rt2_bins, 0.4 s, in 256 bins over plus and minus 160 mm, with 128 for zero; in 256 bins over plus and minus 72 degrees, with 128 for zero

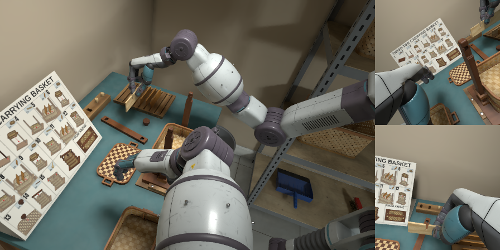R 805 -259 188, 10 32 -94, 97 -26 2, 0, tips 21 49 153, 25 68 155, 9 55 79. L 603 80 175, 0 -1 -100, -100 2 0, 119, tips 21 30 142, 30 -146 143, 6 -146 144. Base. Camera 487 456 795, 10 -71 -69, -95 -28 15

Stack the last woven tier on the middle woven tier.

0 79 182 140 128 128 127 254 128 128 128 128 128 128 128 128 128 134 185 94 129 128 129 0 128 128 128 128 128 128 128 128 128 128 128 128
